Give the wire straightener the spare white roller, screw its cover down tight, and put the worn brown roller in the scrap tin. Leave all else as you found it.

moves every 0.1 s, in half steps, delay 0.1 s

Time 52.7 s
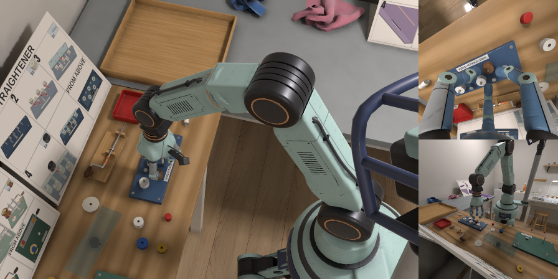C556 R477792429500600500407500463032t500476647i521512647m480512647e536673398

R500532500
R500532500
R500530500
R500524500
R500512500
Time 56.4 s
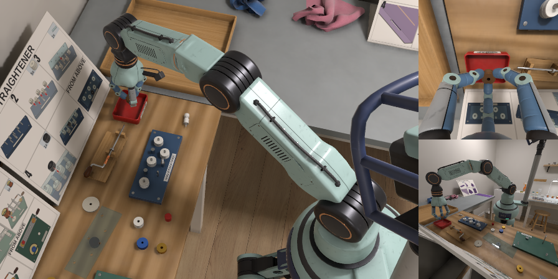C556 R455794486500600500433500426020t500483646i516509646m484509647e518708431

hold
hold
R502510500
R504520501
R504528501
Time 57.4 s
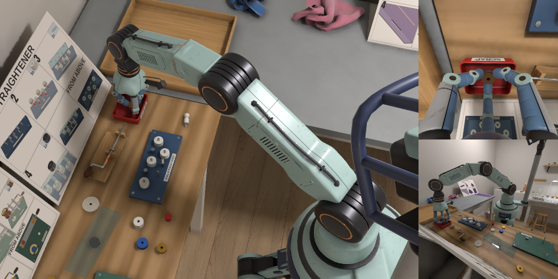C556 R456803486499600500433500426020t500482646i516509646m484509647e517710432

R500510500
hold
Rt500506497i492497496m510495495
Rt500507497i491496496m511494495
Rt500506498i492497497m509496496
Rt500502499i497499499m503498499
Rt500499500i501501500m499501500
Rt500497500i503502500m497502500
R500500500t500496500
R500488500i502501500m498501500
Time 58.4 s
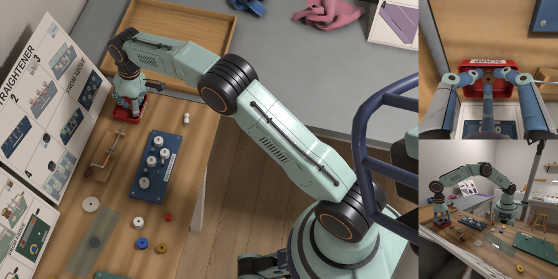C556 R456805486499600500433500426024t500481646i517510646m482510647e517711432

R500470500
R500446498m499501500
R501426492502502502500
R504420476510506510500
R506424458520508522500
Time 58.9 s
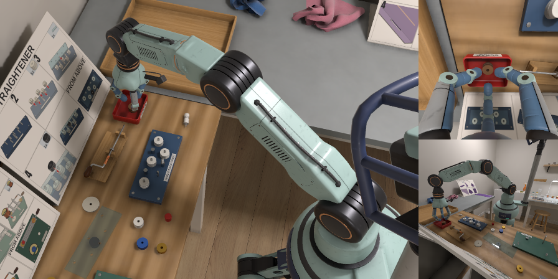C556 R456794486499600501432499426029t500478646i519511646m480511647e519705430

R510440435528510534500
R514460415533512543500t500499500
R516480401531512551500
R520496394530512556500
R520504392524512555500
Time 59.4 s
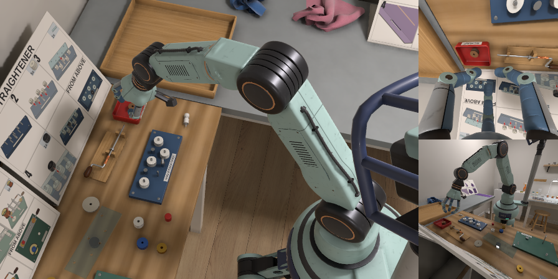C556 R458780467466590527427492432029t500477646i519511646m480511647e536675406

R517506387513508553500
R515504387496506542500
R513502386481504525500
R512500390467506502500
R508500390456508484500
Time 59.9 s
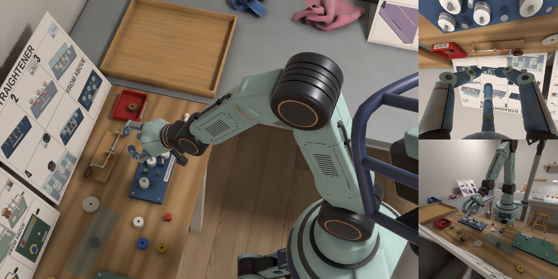C556 R462780437436568536429465439030t500477646i519511646m480511647e547666391

R506498391451510467500
R503498393452514452500
R502508392459516446500
R502526401466514441500
R502548425476512445500
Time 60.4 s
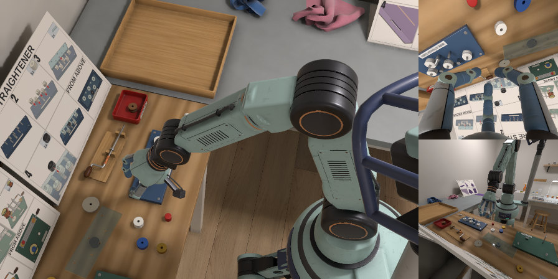C556 R466781407465593511412471463030t500477646i519511646m480511647e551664385

R499566451483508450500
R498562475490504468500
R499546492
R500524500
hold
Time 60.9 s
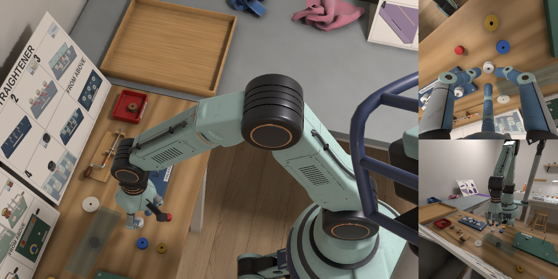C556 R467795395500600500404500471030t500477646i519511646m480511647e532674386

hold
R500500500
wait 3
R500502500
hold
hold
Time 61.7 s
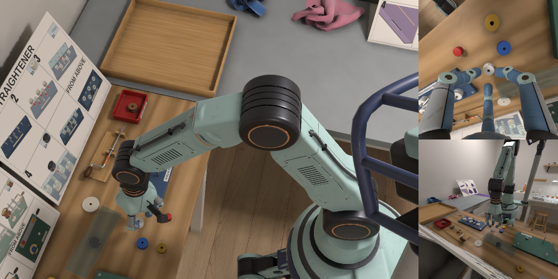C556 R467797395500600500404499471030t500477646i519511646m480511647e531674386

R498510502t500498500i503502500m498501500
R498522502
R496528501m499501500
R498528502
R498526500
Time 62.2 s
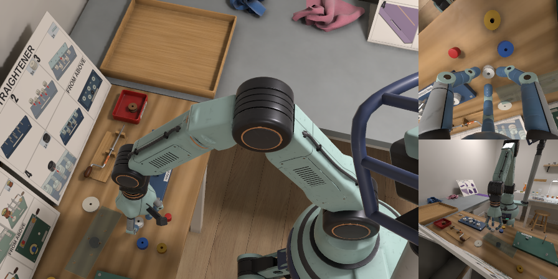C556 R467801395500600500404500471034t500475646i522513646m478512647e529676387

R500522500
R500512500
hold
R500500500
hold
Rt500504500i496498500m504497500
hold
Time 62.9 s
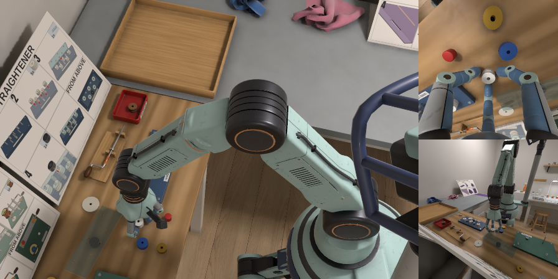C556 R467805395500600500404499471034t500475646i522513646m478513647e526678387

Rt500504500i496498500m505497500
Rt500504500i496498500m505497500
Rt500504500i496498500m505498500
Rt500504500i496498500m505497500
Rt500502499i497498499m504498498
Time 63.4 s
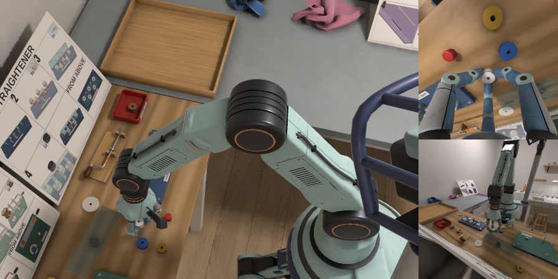C556 R467805395500600500404499471022t500481647i517510647m484509647e526678387

Rt500505497i493496496m508495495
Rt500508496i489493494m512493493
Ri489494494m511494494
R500498500i490495495
R500486500
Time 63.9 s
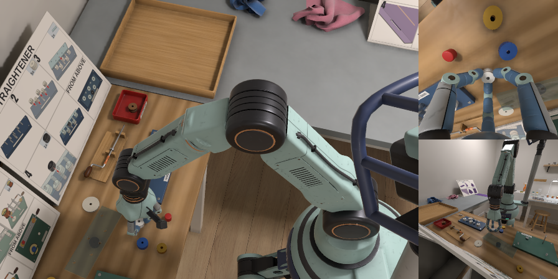C556 R467805395500600500404499471020t500481646i516509646m485508647e526678387

R500470502
R504448509
R508434522500498498500
R517440550500496498500
R526460578500494498500
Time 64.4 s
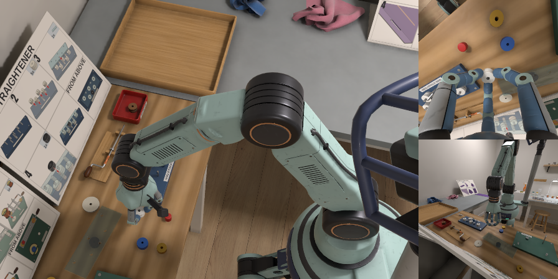C556 R468793399500600500405500470020t500481646i516509646m485508647e532674387

R533482596500492498500
R534496602502492498500
R531510595502492500500
R528520582502494500500
R517526550
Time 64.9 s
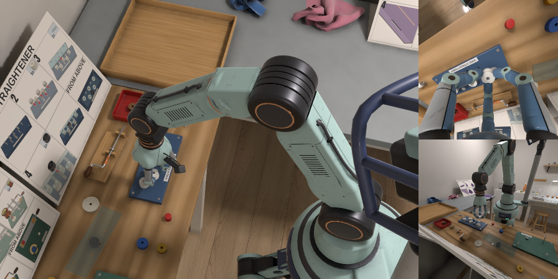C556 R476791425500600499407500464020t500481646i516509646m485508647e537672395

R505526519
R499518504
R500506500
hold
hold
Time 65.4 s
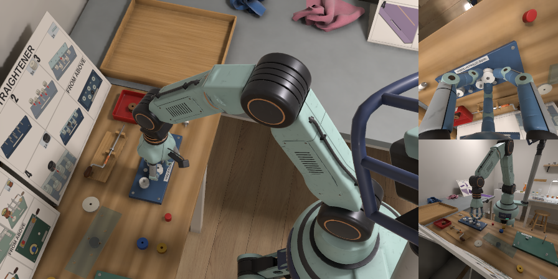C556 R477795429500600500407500463020t500481646i516509646m485508647e535674398

R498502502500498500500
R496504501
R498506502i490496495m510493494
R500508500
R500508500
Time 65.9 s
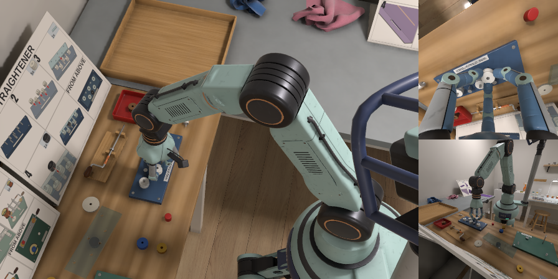C556 R477796429500600500407500462020t500481646i516509646m485508646e534674398

R500508500
hold
hold
hold
R500506500
R500512500
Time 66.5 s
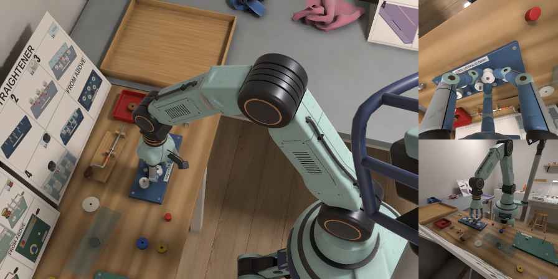C556 R477797429500600500407500462020t500481646i516509646m485508646e533675399

R500516500
R500516500
R500514500i491495496
R500514500
hold
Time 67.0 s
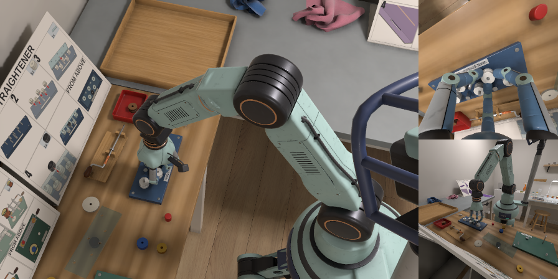C556 R477801429500600500407500462020t500481646i516509646m485508646e531677400

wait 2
Rt500506497i493496497m508496496
Rt500502499i498499499m503499499
Rt500499500i501501500m499500500
Rt500497500i503502500m497501500
Rt500497500
R500500500498500500500m498501500
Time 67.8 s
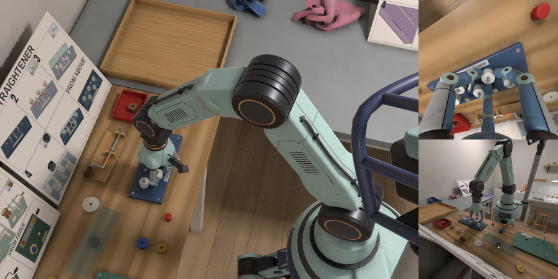C556 R477802429500600500407500462025t500479646i518511646m483509646e531677400

R500488500m497502500
R498472500t500499500m498502500
R495454495i501500500
R490444488
R487460483
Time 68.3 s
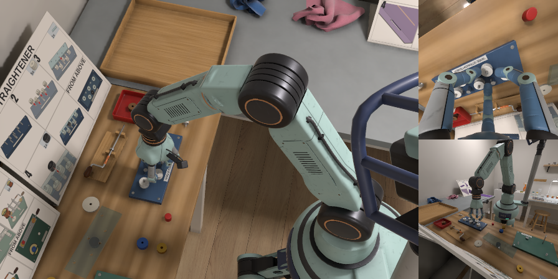C556 R476794428500600500407500462030t500477646i519511646m480511646e534675399

R485482481m500501500
R488494488
Ri500501501
hold
hold
R495500495500504500500t500487501i511506500m489506500
